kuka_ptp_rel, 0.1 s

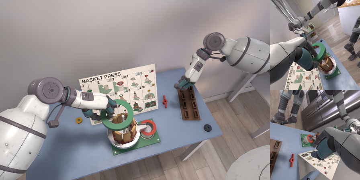R joints 95 68 -64 110 124 -76 -98, 611 -255 266, 29 27 -92, -60 80 4, 17, tips 21 39 154, 30 77 154, 6 77 155. L joints 118 62 -82 111 131 -72 -56, 582 178 354, -5 -13 -99, 20 97 -13, 20, tips 22 -39 153, 30 -76 154, 6 -81 154. Torso joints 442. Base. Camera 248 231 1018, 48 -28 -83, -48 -88 3

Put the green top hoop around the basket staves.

L: PTP_REL {A1 -0.75, A2 -0.49, A3 -0.09, A4 0.28, A5 -0.75, A6 0.87, A7 0.22}
L: GRIP(4.8)
